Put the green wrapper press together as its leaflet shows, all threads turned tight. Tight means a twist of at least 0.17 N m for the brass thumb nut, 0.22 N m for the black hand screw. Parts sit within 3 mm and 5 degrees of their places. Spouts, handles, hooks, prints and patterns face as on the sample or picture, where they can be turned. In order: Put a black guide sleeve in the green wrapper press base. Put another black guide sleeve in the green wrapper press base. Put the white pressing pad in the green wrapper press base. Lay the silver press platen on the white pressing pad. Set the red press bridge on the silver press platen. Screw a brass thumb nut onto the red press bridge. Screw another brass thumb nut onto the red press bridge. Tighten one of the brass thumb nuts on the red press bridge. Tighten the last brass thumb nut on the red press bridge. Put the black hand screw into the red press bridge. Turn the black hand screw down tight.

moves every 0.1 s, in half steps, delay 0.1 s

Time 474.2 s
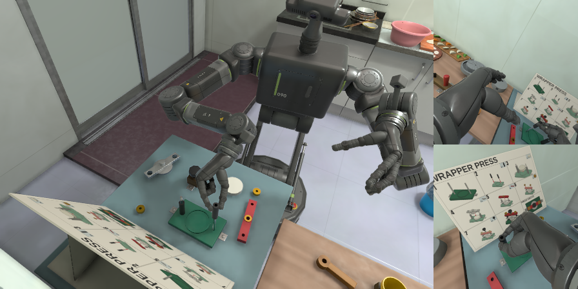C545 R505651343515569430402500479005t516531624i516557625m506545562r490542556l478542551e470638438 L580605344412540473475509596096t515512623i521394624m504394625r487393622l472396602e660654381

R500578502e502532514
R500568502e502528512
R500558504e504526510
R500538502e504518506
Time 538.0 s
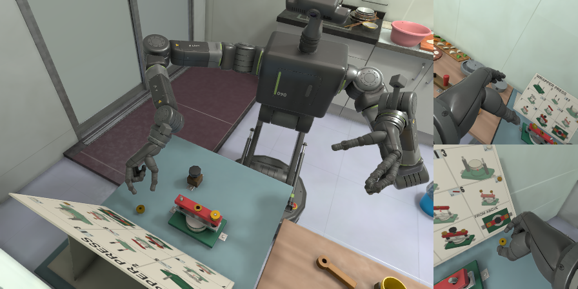C545 R450664364513576436402500480023t515521624i515573625m507544574r490540566l479539560e451610475 L580605344412540473475509596096t515512623i521394624m504394625r487393622l472396602e660654381

R484528500500508500500
R496512498
hold
hold
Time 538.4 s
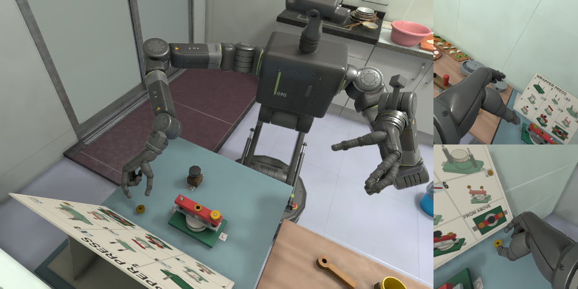C545 R447668364511576435401500483023t515521624i515573625m507544574r490540566l479539560e451611474 L580605344412540473475509596096t515512623i521394624m504394625r487393622l472396602e660654381

hold
hold
R504498500
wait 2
R502496500
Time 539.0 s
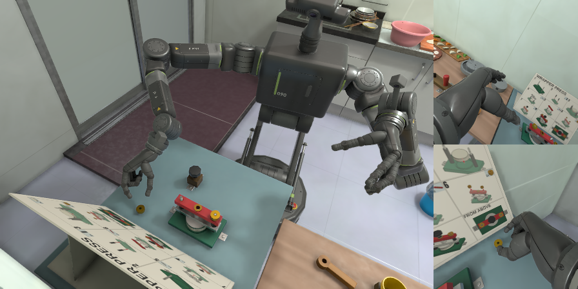C545 R448669364511576436401500483023t515521624i515573625m507544574r490540566l479539560e451611473 L580605344412540473475509596096t515512623i521394624m504394625r487393622l472396602e660654381

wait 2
R502512494
R504528486
R505542480
R505544478
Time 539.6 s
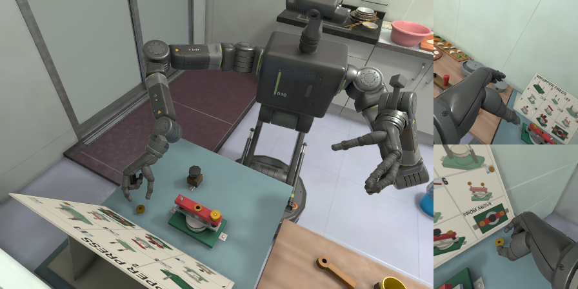C545 R448672362511576436401500483023t515521624i515573625m507544574r490540566l479539560e451612472 L580605344412540473475509596096t515512623i521394624m504394625r487393622l472396602e660654381

R505536482e507512470
R506528486e507506474
hold
hold
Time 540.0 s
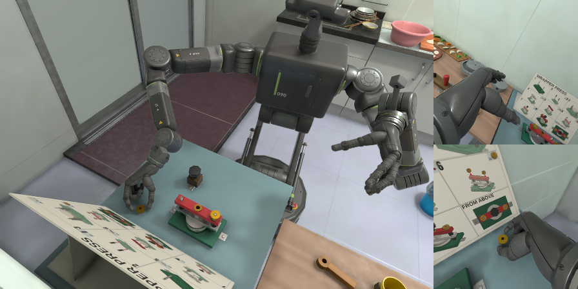C545 R449679359511576435401500483023t515521624i515573625m507544574r490540566l479539560e452615466 L580605344412540473475509596096t515512623i521394624m504394625r487393622l472396602e660654381

R500498502
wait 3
Rt500503500i500498500
R502498502t500505500i500495500
hold
Rt500504500i500495500
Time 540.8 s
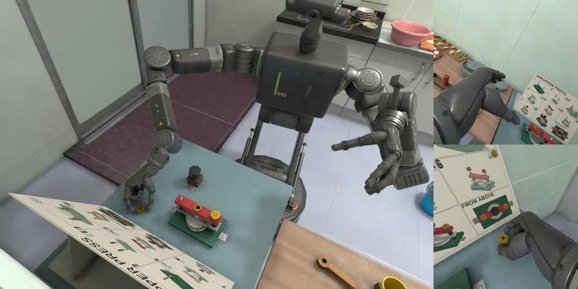C545 R449679359511576435401500483020t515523624i515572625m507544574r490540566l479539560e453615466 L580605344412540473475509596096t515512623i521394624m504394625r487393622l472396602e660654381

R502498500t500503500i500495500
Rt500503500i500495500
Rt500503500i500495500
Ri500497499
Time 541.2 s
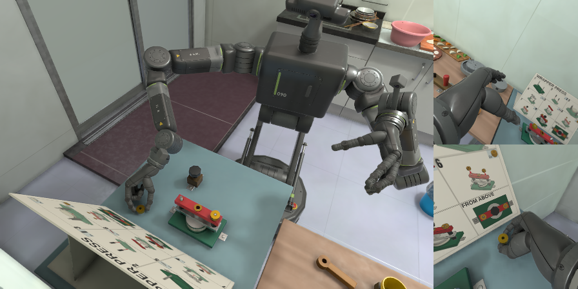C545 R449680359511576435401500483013t516527624i515566626m507544574r490540566l479539560e453615465 L580605344412540473475509596096t515512623i521394624m504394625r487393622l472396602e660654381

Rt500508498i501492498m500500498r500501498l500500498
R500496502t501513496i502488496m500500497r500500497
R500486502t501514496i502487496l501500497
R502472502t501514496i502486496m500500497r500500497l501501497
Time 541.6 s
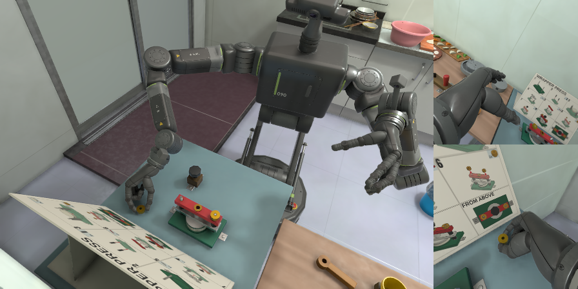C545 R449680359511576436401500483011t515528624i515565625m507544573r490541564l479539558e453615465 L580605344412540473475509596096t515512623i521394624m504394625r487393622l472396602e660654381

R512450500498490500500m500500497r500500497
R522438499500480500500m500500497l501500498
R534430497500468500500m500500497r500500497l500500498
R542434495500462500500e497466522
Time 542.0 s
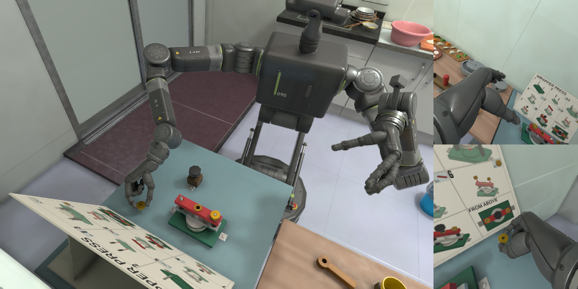C545 R451671358516576436403500476011t515529624i516565625m507544569r490540561l479540555e452612469 L580605344412540473475509596096t515512623i521394624m504394625r487393622l472396602e660654381

R552436493500458500500m500500497r500501497l500500498e497470522
R554440494500458500500e500470516
R560444494500458500500t502513497m500500497r500501498l500501498e502472508
R560446494498458500500
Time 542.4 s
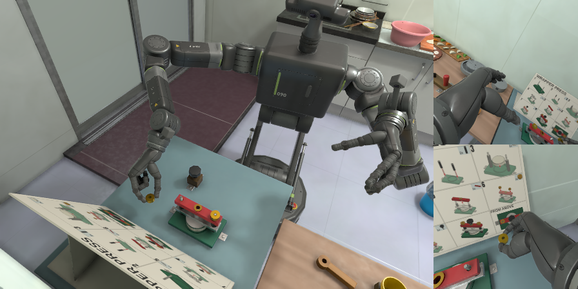C545 R461660357532576443413500451011t515529624i515565625m507544566r490541558l479540553e451606473 L580605344412540473475509596096t515512623i521394624m504394625r487393622l472396602e660654381

R564450492498458500500m500501497r500501499
R566454492500458500500
R566466492500462500500r499501499l500501499
R560478494500468500500
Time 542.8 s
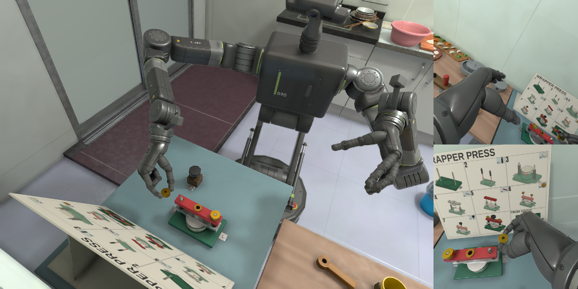C545 R472652356545575452427500432011t515529624i515565625m507545563r490542557l478541552e452602472 L580605344412540473475509596096t515512623i521394624m504394625r487393622l472396602e660654381

R544498497500480500500
R524510499
hold
hold
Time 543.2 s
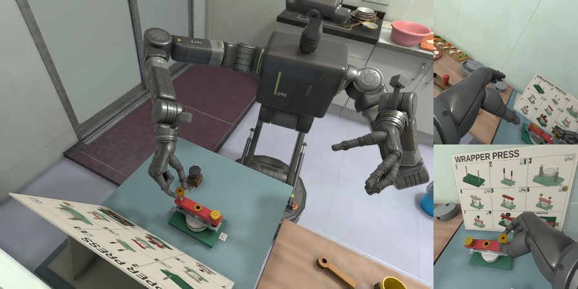C545 R480651355551576459438500422011t515529624i515565625m507545563r490542556l478542551e453601470 L580605344412540473475509596096t515512623i521394624m504394625r487393622l472396602e660654381

R502498502
hold
hold
R502504502500500502500
R502510502502500502500
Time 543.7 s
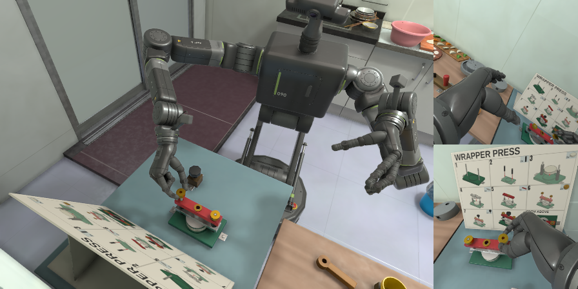C545 R480652355551575459437500422011t515529624i515565625m507545563r490542556l478542551e453602470 L580605344412540473475509596096t515512623i521394624m504394625r487393622l472396602e660654381

R502514502
R500512502t503513496r500501500
R502512502
R502510502
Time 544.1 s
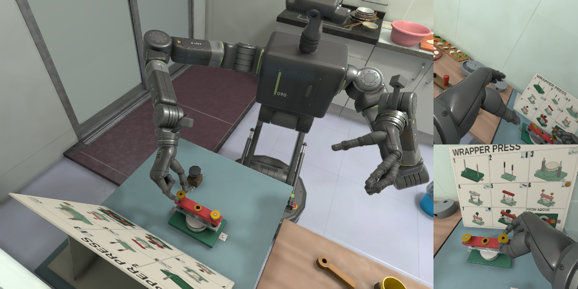C545 R480655355551576460437500422011t516529624i515565625m507545563r490542556l478542551e453602469 L580605344412540473475509596096t515512623i521394624m504394625r487393622l472396602e660654381

R502510502
R502508502e502496494
Re502496494
R502500502
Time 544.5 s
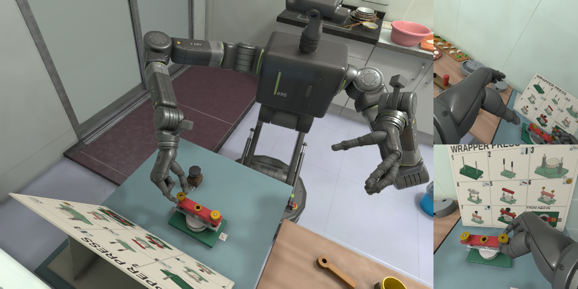C545 R480657356551576459437500422011t516529624i515565625m507545563r490543556l478542551e453603469 L580605344412540473475509596096t515512623i521394624m504394625r487393622l472396602e660654381

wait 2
Rt501510498i501489497
Rt500503499i500496499
R502500500t500499500i500501500
Rt500499500i500501500
Rt500499500i500501500
hold
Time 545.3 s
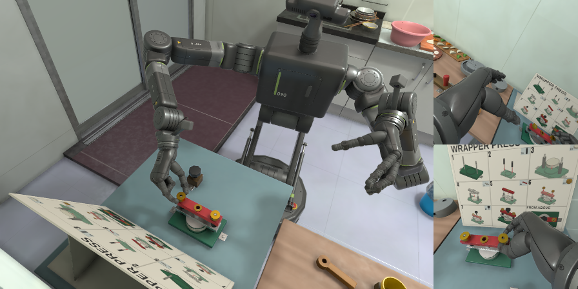C545 R480657356551576460437500422014t516527624i515566625m507545563r490543556l478542551e453603469 L580605344412540473475509596096t515512623i521394624m504394625r487393622l472396602e660654381

hold
hold
R528494497
R544494499
R513494522t500501500
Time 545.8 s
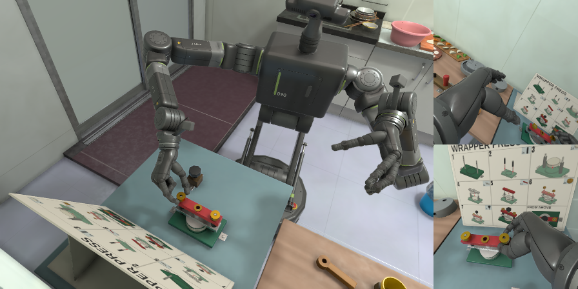C545 R483657355551576459437500422015t516527624i515568626m507545563r490543556l478542551e453603469 L580605344412540473475509596096t515512623i521394624m504394625r487393622l472396602e660654381

R459496547
R429496530i501496499e491496540
R442498494i501488498
R501496448i501495499m500499502r500499501l500499501
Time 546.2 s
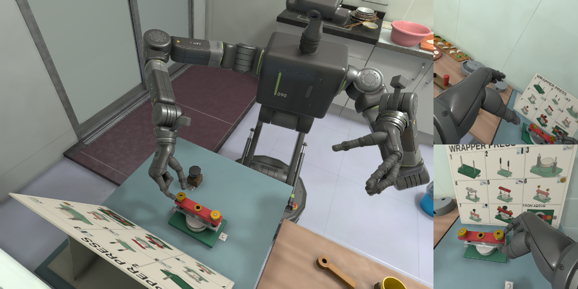C545 R476657359551576459437500422013t516528624i516566625m507545563r490543556l478542551e452603473 L580605345412540473475509596096t515512623i521394624m504394625r487393622l472396602e660654381

R556500434t499499500i499500500m500499506r500498504
R577498466i499502500m500498507r500499503l501498505
R558500510t505507500m499500506r500499503
R498500556t502503500m499500504r500500502e485506552
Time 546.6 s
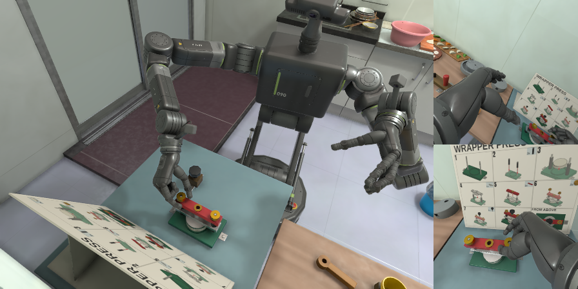C545 R486657352551576460438500422015t515526624i515567625m507543569r490541560l478540555e454602465 L580605344412540473475509596096t515512623i521394624m504394625r487393622l472396602e660654381

R446496570r500500502e480502577
R427496536m500500502r500500502l500500502e489504548
R446498490m500500502r500500502e498512500
R506498446m500500502r500500502e512508444
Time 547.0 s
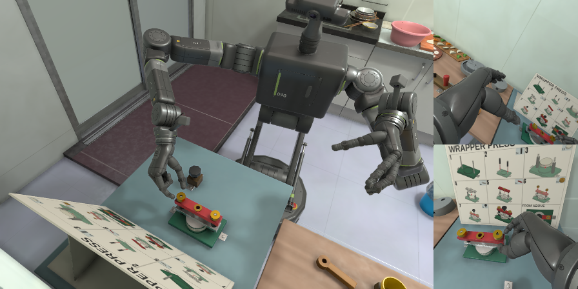C545 R476657359551576459437500422015t515526624i515568625m506543572r490541562l478539557e452604473 L580604345412540473475509596096t515512623i521394624m504394625r487393622l472396602e660654381

R556500434i500499500m500500502r500500502l500500502e520496425
R577498468r500500502e513498452
R558498512r500500502e500502498
R498500556l501500501e485508552
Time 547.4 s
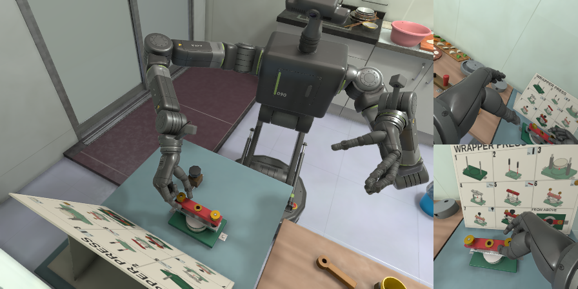C545 R485657351551576460438500422016t515525625i515568625m506543573r490541564l478539559e454603464 L580605344412540473475509596096t515512623i521394624m504394625r487393622l472396602e660654381

R444494568t500501500r500499501
R427496536r500499501
R446500490i500491499m500500501
R506496444
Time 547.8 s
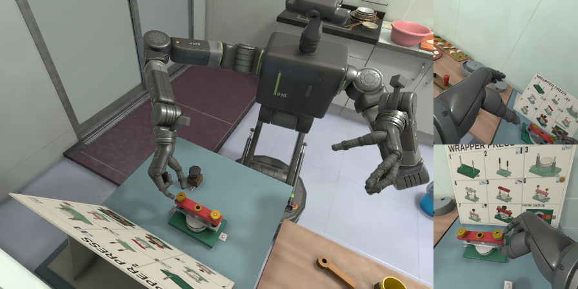C545 R476657359551576459437500422015t515526624i515568625m506543574r490540566l479539559e452605473 L580605345412540473475509596096t515512623i521394624m504394625r487393622l472396602e660654381

R556500434i500499500e522488421
R577498470
R558500512
R498498556
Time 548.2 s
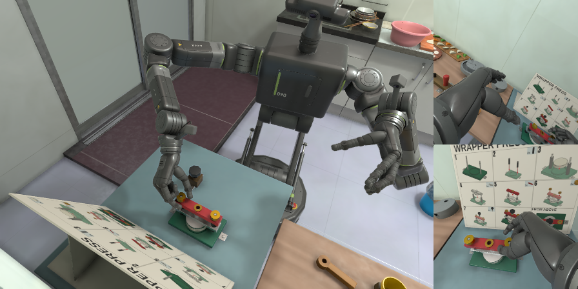C545 R486657352551576460438500422015t515526625i515567625m506543574r490540566l479539559e454603465 L580605344412540473475509596096t515512623i521394624m504394625r487393622l472396602e660654381

R444496568
R427496534
R446500490i500490499e502494494
R506496446i500497500e516484442
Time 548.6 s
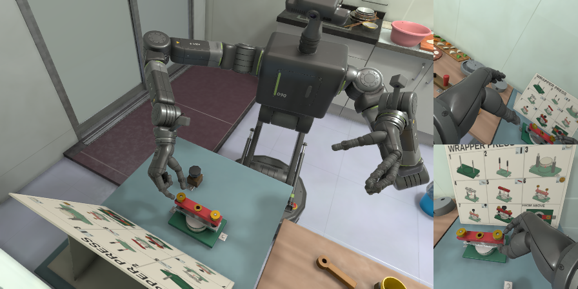C545 R476657359551576459437500422015t515526624i515568625m506543574r490540566l479539559e452605473 L580605345412540473475509596096t515512623i521394624m504394625r487393622l472396602e660654381

R556498434e522486423
R577498468e513494454
R558500512e500504498
R498500556e484504554
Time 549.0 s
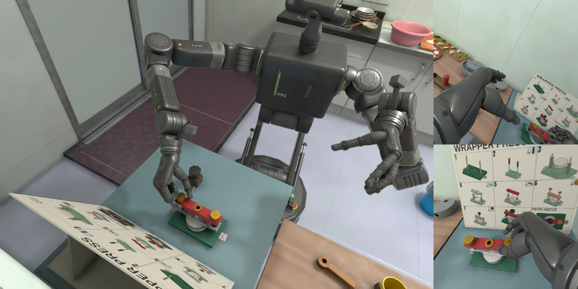C545 R486658352551576460438500422015t515526625i515567626m506543574r490540566l479539559e454603465 L580605344412540473475509596096t515512623i521394624m504394625r487393622l472396602e660654381

R446496570
R427498536
R444500490i500491498
R506496444
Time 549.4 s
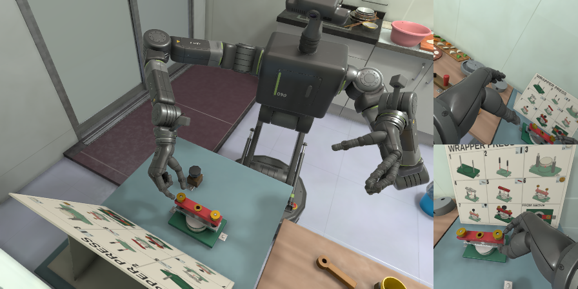C545 R477657360551576459437500422015t515526625i515569626m506543574r490540566l479539559e452604474 L580605345412540473475509596096t515512623i521394624m504394625r487393622l472396602e660654381

R558500434i500499500
R577498468
R558500512e500502498
R496498556e484502554
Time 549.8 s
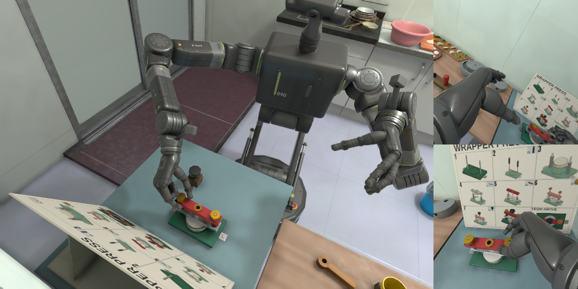C545 R486658352551576460438500422015t515526625i515567626m506543574r490540566l479539559e454603465 L580605344412540473475509596096t515512623i521394624m504394625r487393622l472396602e660654381

R446496568e482500574
R427496534e491498542
R448498491i500491498
R506498446
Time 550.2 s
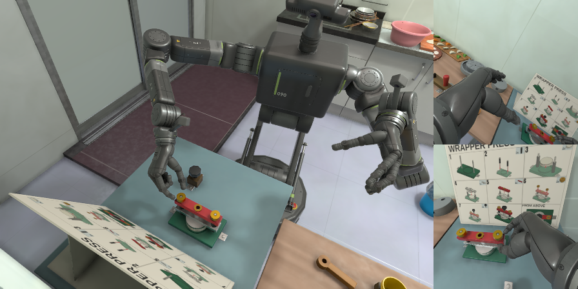C545 R477657360551576459437500422015t515526625i515568626m506543574r490540566l479539559e452603474 L580604345412540473475509596096t515512623i521394624m504394625r487393622l472396602e660654381

R558502434i499500500
R575498468
R556500512
R496496556e485502552
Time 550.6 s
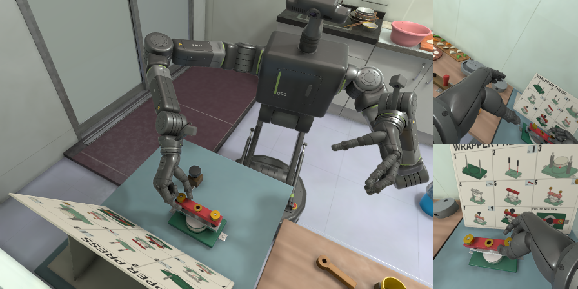C545 R485658351551576460438501422016t515525625i515568626m506543574r490540566l479539559e454602464 L580605344412540473475509596096t515512623i521394624m504394625r487393622l472396602e660654382

R446494570e482498572
R427496536i500499500e489502548
R448498491i501491498e498512500
R506498444
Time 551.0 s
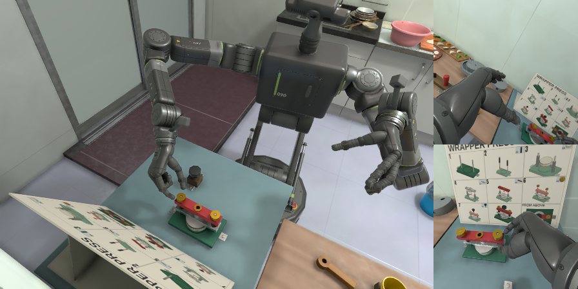C545 R477657360551576459437500422015t515526624i515569626m506543574r490540566l479539559e452603474 L580605345412540473475509596096t515512623i521394624m504394625r487393622l472396602e660654381

R558500432i500499500
R577496468
R558498512
R496498556
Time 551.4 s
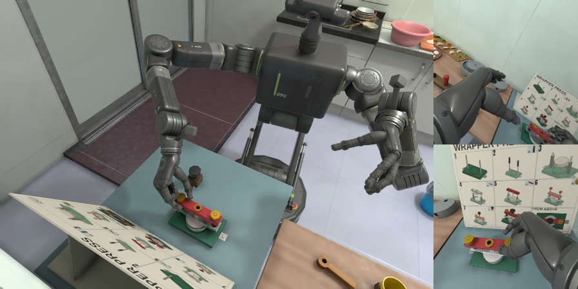C545 R485658351551576460438500422016t515525625i515568626m506543574r490540566l479539559e454604464 L580605344412540473475509596096t515512623i521394624m504394625r487393622l472396602e660654381

R444496570e482504574
R425496536
R446500492i500491498
R506498446i500497499
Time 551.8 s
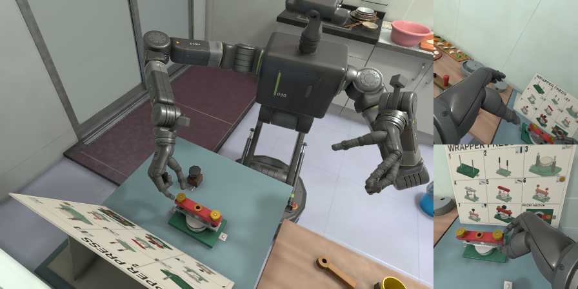C545 R475657359551576459437500422014t515526624i515568626m506543574r490540566l479539559e452605473 L580605345412540473475509596096t515512623i521394624m504394625r487393622l472396602e660654381

R556500432
R563496462i500501500e515492448
R536498499
R497498528
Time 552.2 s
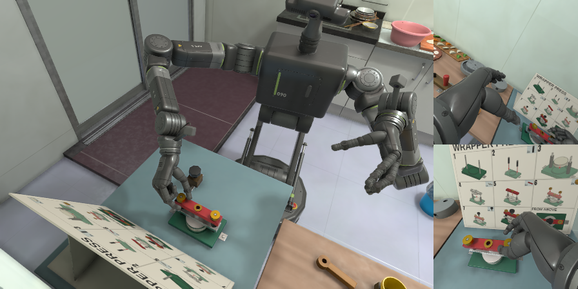C545 R483658351551576460438500422016t515525625i515567625m506543574r490540566l479539559e454604464 L580605344412540473475509596096t515512623i521394624m504394625r487393622l472396602e660654381

R479496535
R479496523
hold
hold
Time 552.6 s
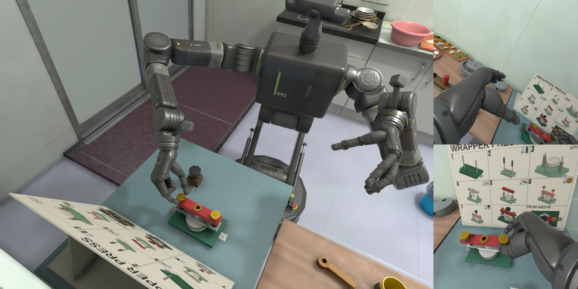C545 R480658356551576459437500422015t515526624i515568625m506543575r490540566l479539559e453604469 L580605345412540473475509596096t515512623i521394624m504394625r487393622l472396602e660654381

hold
hold
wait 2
R524496497
R538498495
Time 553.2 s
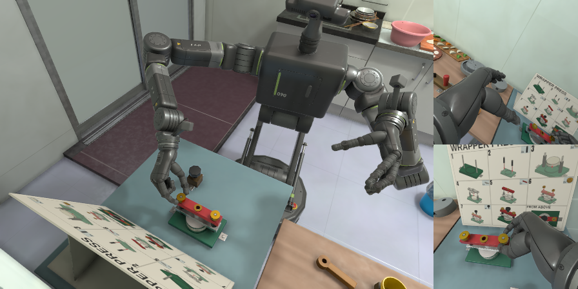C545 R480658356551576459437500422015t515526624i515568625m506543575r490540566l479539559e452604469 L580605344412540473475509596096t515512623i521394624m504394625r487393622l472396602e660654381

R510498516
R463498539i500498500e491498542
R439496530
R456498497i500493499
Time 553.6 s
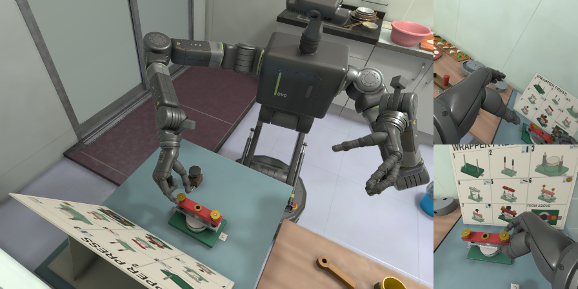C545 R480658358551576460437500422017t515526624i515572626m506543575r490540566l479539559e452605471 L580605344412540474475509596096t515512623i521394624m504394625r487393622l472396602e660654381

R505498458i500497500
R550500443
R565498470i500501500
R550496505
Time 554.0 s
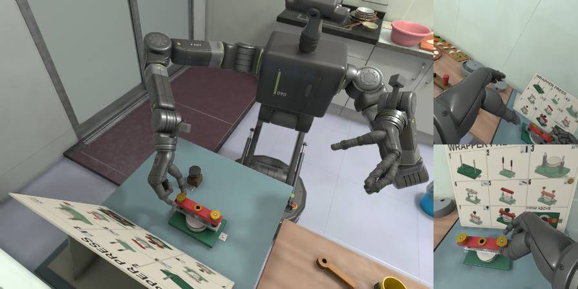C545 R481658353551576460438501422019t510521625i515567626m506543574r490540566l479539559e453604467 L580605345412540473475509596096t515512623i521394624m504394625r487393622l472396602e660654382

R497498544e489500540
R450494559
R437496534
R454500497i499493499
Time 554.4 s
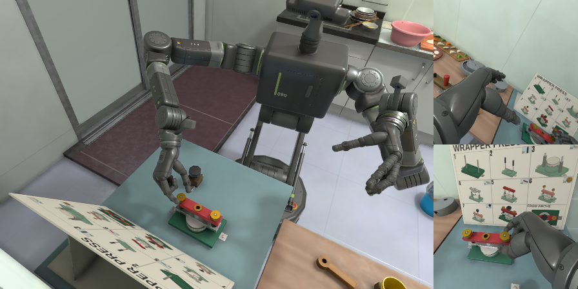C545 R478658359551576460437500422016t515526624i515570626m506543575r490540566l479539559e452604473 L580605344412540473475509596096t515512623i521394624m504394625r487393622l472396602e660654381

R507496458
R550498443
R555498468
R532496497e504494488
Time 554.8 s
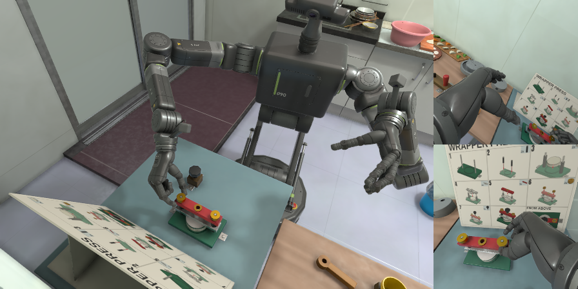C545 R482658352551576460438500422017t513524625i515567625m506543574r490540566l479539559e454604465 L580605345412540473475509596096t515512623i521394624m504394625r487393622l472396602e660654381

R499498522
R481496529
R481496519
hold
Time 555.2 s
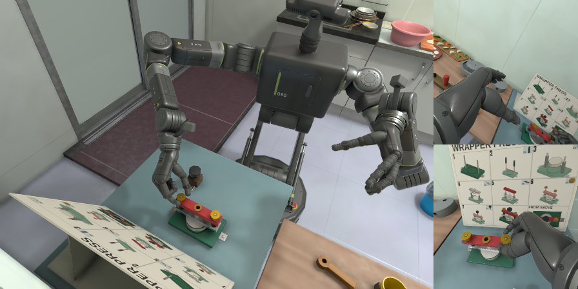C545 R481658355551576459437500422014t515526625i515567625m506543574r490540566l479539559e453603468 L580605344412540473475509596096t515512623i521394624m504394625r487393622l472396602e660654381

hold
hold
hold
hold
R504496500510500514500i500495500
